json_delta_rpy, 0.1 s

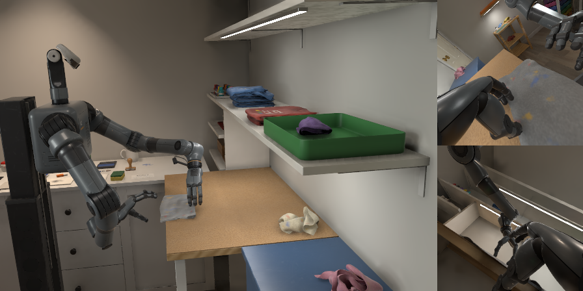R 355 0 845, 90 26 -35, 34 9 94, 96, tips 17 -11 122, 29 104 124, 6 105 124, -18 105 121. L 543 3 856, 0 2 -100, 9 100 2, 50, tips 17 -13 124, 27 -80 125, 6 -80 125, -16 -81 121. Base. Camera 426 -1634 1463, 14 97 -22, 99 -15 -4

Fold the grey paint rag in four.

{"left": {"position": {"x": -0.4, "y": 0.0, "z": -1.2}}}
